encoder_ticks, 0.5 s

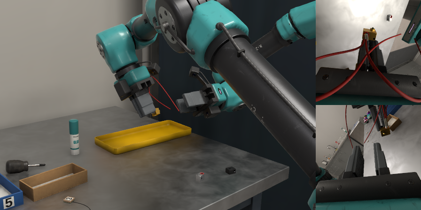R joints -4 52 81 78 76 -91, 662 7 151, -2 100 3, 77 3 -64, 22. L joints -13 56 57 1 96 113, 693 110 140, -48 -21 -85, -87 -3 49, 5. Camera -155 691 437, 78 -57 -27, -59 -81 2
2007,2635,2969,2934,2911,1016,22,1896,2684,2694,2061,3144,3337,5

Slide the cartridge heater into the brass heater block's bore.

2007,2635,2969,2934,2912,1016,22,1899,2770,2564,1985,2955,3283,0
